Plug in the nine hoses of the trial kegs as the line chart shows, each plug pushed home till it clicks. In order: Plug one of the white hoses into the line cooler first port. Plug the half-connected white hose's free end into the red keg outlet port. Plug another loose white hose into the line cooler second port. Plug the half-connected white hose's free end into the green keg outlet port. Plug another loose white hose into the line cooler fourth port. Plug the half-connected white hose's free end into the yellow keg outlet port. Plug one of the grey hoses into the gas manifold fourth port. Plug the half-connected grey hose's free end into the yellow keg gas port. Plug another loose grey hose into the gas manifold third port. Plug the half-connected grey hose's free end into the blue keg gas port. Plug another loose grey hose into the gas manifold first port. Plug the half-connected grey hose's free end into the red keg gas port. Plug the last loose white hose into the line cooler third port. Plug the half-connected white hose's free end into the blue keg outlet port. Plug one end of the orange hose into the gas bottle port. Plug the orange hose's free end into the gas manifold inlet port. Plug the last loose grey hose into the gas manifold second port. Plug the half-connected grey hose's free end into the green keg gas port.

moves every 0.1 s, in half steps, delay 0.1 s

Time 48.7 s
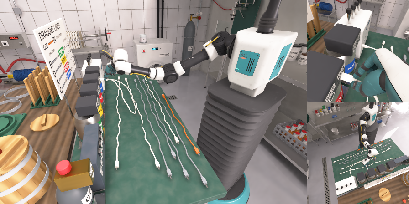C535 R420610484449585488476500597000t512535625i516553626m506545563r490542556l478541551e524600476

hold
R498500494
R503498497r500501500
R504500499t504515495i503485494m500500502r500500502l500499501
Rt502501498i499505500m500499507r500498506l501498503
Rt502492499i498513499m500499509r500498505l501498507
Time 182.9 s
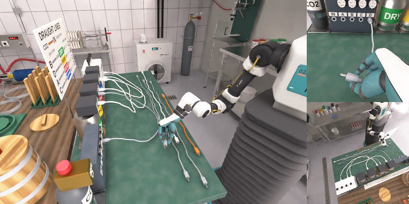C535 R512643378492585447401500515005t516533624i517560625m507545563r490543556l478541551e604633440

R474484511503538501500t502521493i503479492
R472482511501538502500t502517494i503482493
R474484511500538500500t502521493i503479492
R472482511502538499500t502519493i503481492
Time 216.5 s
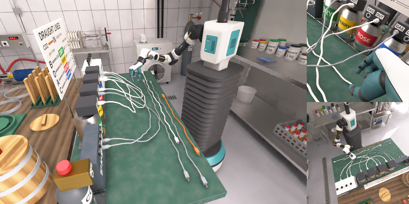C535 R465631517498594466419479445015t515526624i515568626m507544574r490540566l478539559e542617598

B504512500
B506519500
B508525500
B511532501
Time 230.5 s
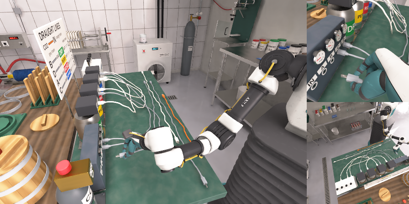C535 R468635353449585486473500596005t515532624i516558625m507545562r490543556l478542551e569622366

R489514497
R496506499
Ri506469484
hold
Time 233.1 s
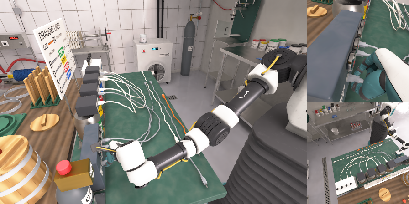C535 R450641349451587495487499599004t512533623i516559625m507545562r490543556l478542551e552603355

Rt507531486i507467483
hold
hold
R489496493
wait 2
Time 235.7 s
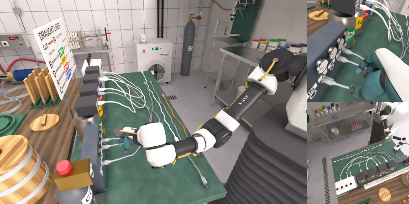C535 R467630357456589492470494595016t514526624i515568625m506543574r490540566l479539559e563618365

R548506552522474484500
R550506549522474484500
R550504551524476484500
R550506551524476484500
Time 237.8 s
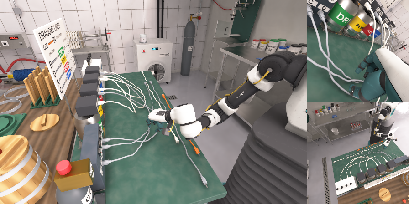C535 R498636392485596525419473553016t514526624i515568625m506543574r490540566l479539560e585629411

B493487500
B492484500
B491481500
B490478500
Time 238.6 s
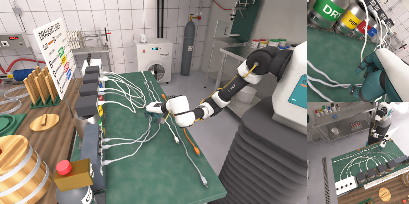C535 R495636410485596525419473553016t514526624i515568625m506543574r490540566l479539560e582628428

B484466500
B483464500
B481463499
B480461499
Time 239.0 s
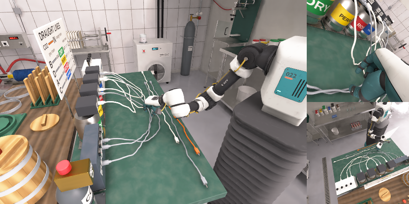C535 R492636425485596525419473553016t514526624i515568625m506543574r490540566l479539560e579628443

B480460500
B480458500
B479457500
B479457499
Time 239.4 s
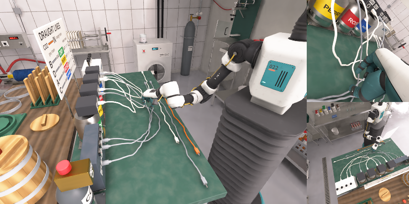C535 R490636444485596525420473553016t514526624i515568625m506543574r490540566l479539560e576628462

B478456499
B478455500
B478454500
B478455500
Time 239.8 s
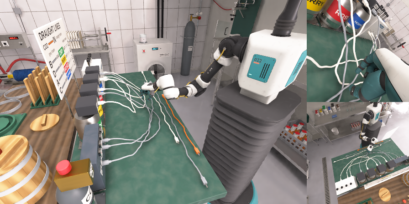C535 R486636464485596525420473553016t514526624i515568625m506543574r490540566l479539560e573628483

B478455499
B478456499
B479456500
B479457500
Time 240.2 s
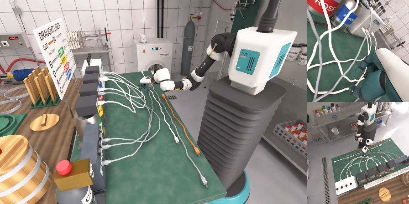C535 R482636486485596525420473553016t514526624i515568625m506543574r490540566l479539560e569629503

B479458499
B480459499
B481460500
B481461500
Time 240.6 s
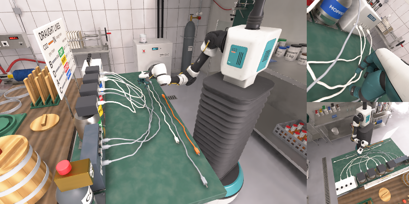C535 R479636505485596525420473553016t514526624i515568625m506543574r490540566l479539560e566629523

B482464500
B483465500
B484468499
B485469499
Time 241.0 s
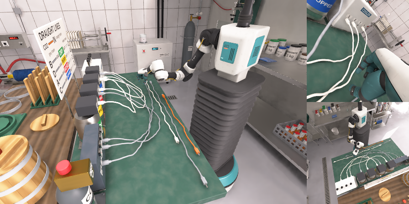C535 R476636523485596525420473553016t514526624i515568625m506543574r490540566l479539560e563629540

B487472500
B488474500
B489478500
B490480500
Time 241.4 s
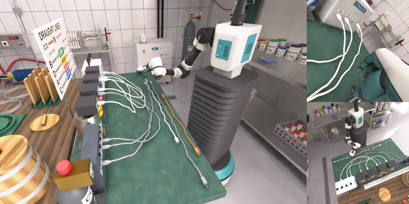C535 R474636536485596525420473553016t514526624i515568625m506543574r490540566l479539560e561629553

B491483500
B493485500
B494488500
B496492500
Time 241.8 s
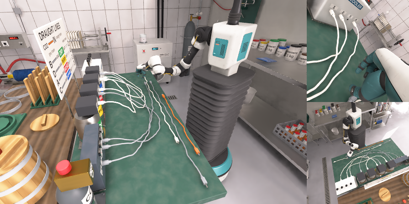C535 R473636544485596525420473553016t514526624i515568625m506543574r490540566l479539560e559629562

B497495500
hold
hold
hold
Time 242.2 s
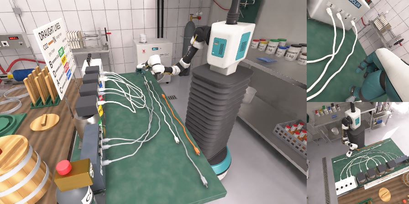C535 R472636547485596525420473553016t514526624i515568625m506543574r490540566l479539560e559629564

hold
hold
R503498501504496499500
R505500503507492496500
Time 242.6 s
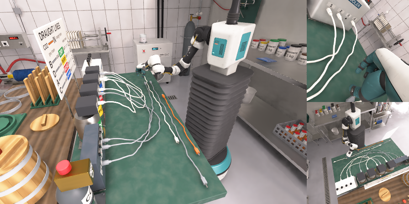C535 R472636547485596525420473553016t514526624i515568625m506543574r490540566l479539560e559628565

R508502506510488493500
R511502507515482489500
R511504509521478487500
R512506511523476486500
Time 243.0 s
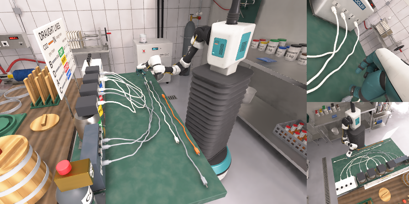C535 R473637549487594531414474544016t514526624i515568625m506543574r490540566l479539560e560628567

R513506513520474485500
R514506512520474485500
R514506510522474484500
R514508510523476486500
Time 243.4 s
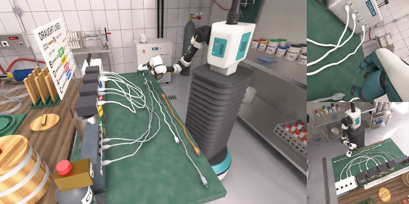C535 R476638552490590543405478524016t514526624i515568625m506543574r490540566l479539560e563627572

R514506510521476487500
R514506512521474487500
R514506512522474484500
R513508513522476484500
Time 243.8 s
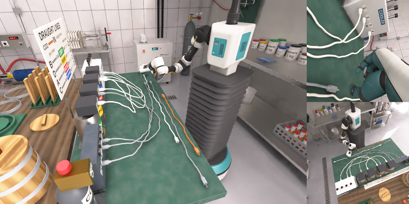C535 R478640555490582556401485503016t514526624i515568625m506543574r490540566l479539560e566625577

R512508511521478487500
R511506509517478488500
R510504505513484489500
R508500504508490493500
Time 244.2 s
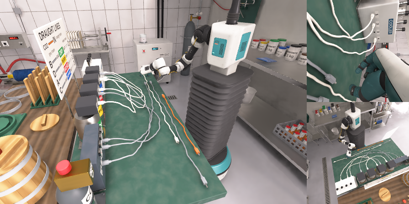C535 R481642558487574566401496485016t514526624i515568625m506543574r490540566l479539560e568623582

R504500501
R502498499502498499500
hold
hold
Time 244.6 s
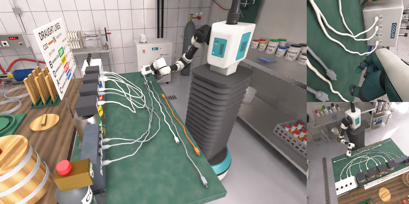C535 R481642559486572568402500480016t514526624i515568625m506543574r490540566l479539560e569622584

R501512491t500504500i500495500
R503528484500498500500
R505544477i500495500
R505554475501496502500t500503500i500495500
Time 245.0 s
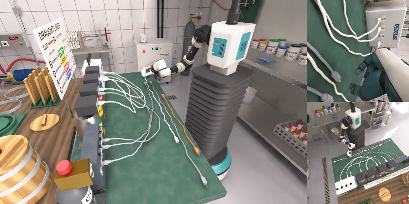C535 R482646557486572568402500479010t515529624i515564626m506543574r490540566l479539560e571625580

R506554479t500503500i500495500
R504546486t500503500
R502532493t500503500
R501520497t500501500i500497499
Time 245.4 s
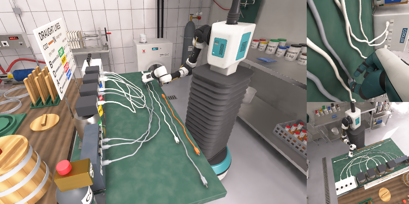C535 R483657554485572568402500478005t515532624i516559626m506544574r490540566l479539560e578630572

R501510502t500499500i500500499
R499502504t500496500i499505500
R499498509t500494500i499508500
R498498513i499507501
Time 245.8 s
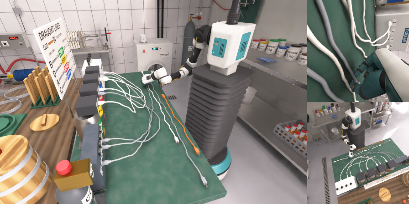C535 R482659554485572568402500478006t514532624i516561625m506544574r490540566l479539560e579630571

R497498518t501495501
R497498516
R498500513i500501500
R499500511
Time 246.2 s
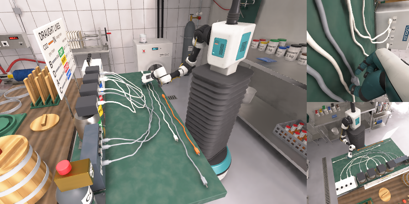C535 R482659558485572568402500478014t514526624i515566626m506544574r490540566l479539560e577628576

Rt502499500
R501502502
Rt502500500
Rt501505500i500494500
hold
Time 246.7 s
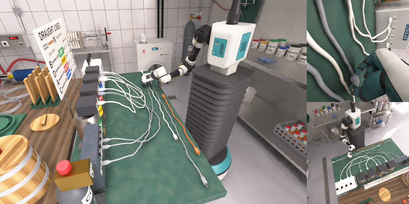C535 R481659559485572568402500478014t514526624i515566626m506544574r490540566l479539560e577627578

Rt501505500i500494500
Rt501505500i501494500
Rt501506499i501493498
Rt502518494i503481492m500500498r500500498l501501498
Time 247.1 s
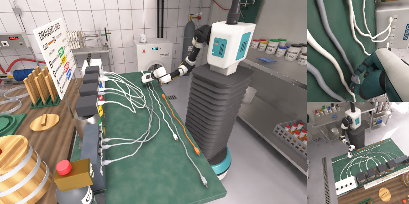C535 R481660559484572568402500478007t515530625i515561626m506544574r490540566l479539560e577627578

Rt504529487i506471485m500500497r500500497
Rt502522492i504479491m500500497l501500497
Rt502515495i503486495m500500497r500500497l501500497
Ri502486495m500500497r500500497
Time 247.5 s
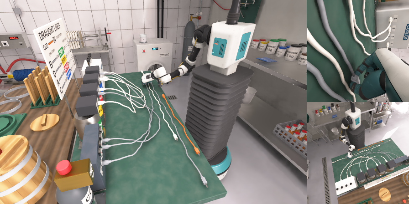C535 R481660559484572568402500478005t515531624i516558625m506544571r490540563l479539557e577627578

Rt502519494i502482493m500500497r500500497l500500498
Rt502518494i502484493m500500497r500500497l500500498
Rt502516495i503486495m500500497l500500498
R501492497m500500497r500501497l500501498
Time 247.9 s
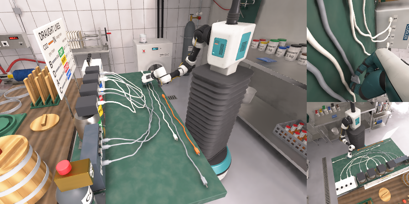C535 R482660559485572568402500478006t515531624i516559625m506544567r490540560l479539554e577627578

R501484497m500500497l500501498
R499468496500498500500t502515495m500500497
R497452490500496500500m500501498r499501499l500501499
R494442481500490500500r499501499l500501499
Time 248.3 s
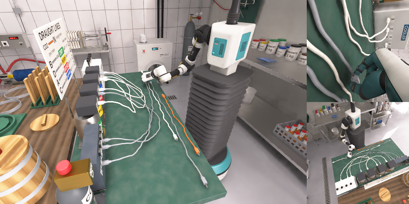C535 R481656559484572568403500477006t515531624i517559625m506544564r491541557l479541552e576626579

R488440468500484500500i501485494
R481442454500476500500
R476446438500470500500r500501499
R473452429500466500500
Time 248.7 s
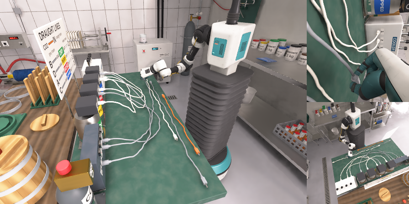C535 R478644551475572565407500464006t515531624i516559625m506545563r490542557l478541551e572625580

R472452425500462500500
R472454425500462500500t503519494i503482493
R470452426500460500500t503523492i504479491r500501500
R470454426500462500500t504526490i505476489
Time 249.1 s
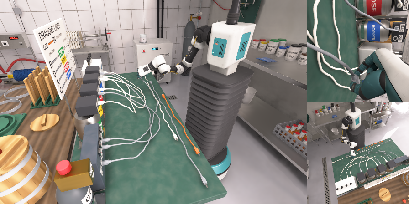C535 R471635536459572556419500441006t515531624i516559625m506545563r490542556l478541551e567629571

R470452426500460500500t504529488i505473487
R470452426498460501500t505531486i505470484
R470450426498460501500t505533485i507469484
R470452426500462500500
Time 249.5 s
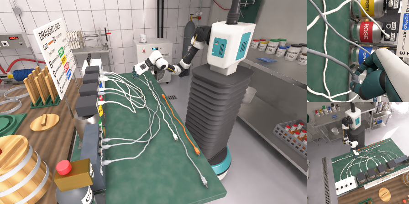C535 R464625520445572542439500421005t515532624i516559625m506545563r490543556l478541551e559630561

R470454428500462500500
R470454428498462501500
R468452428498462501500
R468450428500462500500
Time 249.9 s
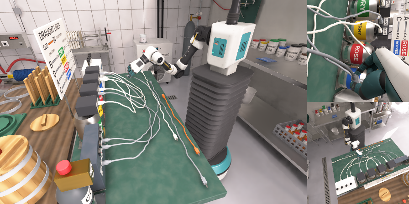C535 R457616504435572526463500407005t515532624i516559625m506545563r490543556l478541551e549628551

R468452428500460500500
R470452428500460500500
R468452428498460501500
R468452428498462501500
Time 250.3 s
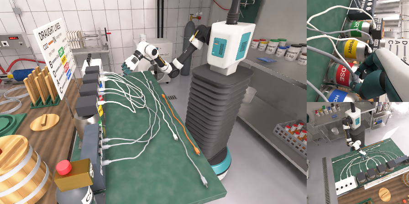C535 R450607489431572507491501400005t515532624i516559625m506545563r490543556l478541551e537621541

R470456432498464501500
R470466438500468500500
R468482447499472498500
R467498458500478500500
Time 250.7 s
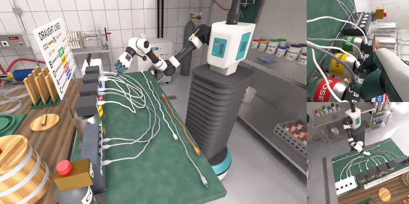C535 R443600474431572490515501401005t515532624i516559625m506545563r490543556l478541551e527612530

R467512471498486501500
R474518479498492501500
R484516488t504529487i506471486m500500499
R492510494t504528488i506473487
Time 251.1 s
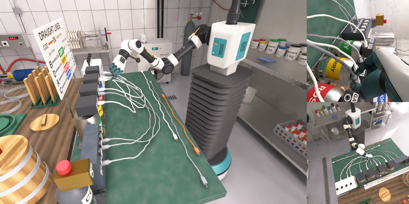C535 R436603468433572483525500403005t515532624i516559625m506545563r490543556l478541551e523606525

Rt503520493i504480492r500501499l500501499
Rt502514496i503485495
Rr500500499
hold
